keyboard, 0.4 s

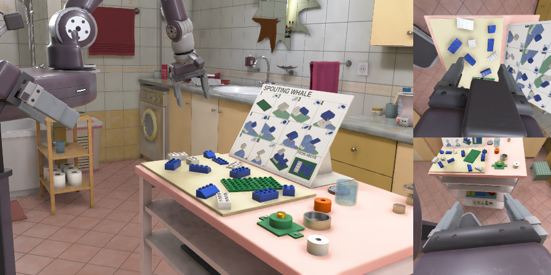R -247 114 678, 59 58 56, 71 -5 -70, 94. L -39 157 1327, 19 95 23, 92 -26 29, 80. Base. Camera 391, 1 21 98, 100 -2 0

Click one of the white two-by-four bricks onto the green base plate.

L> a41 r17 w70 i5 q3 j13
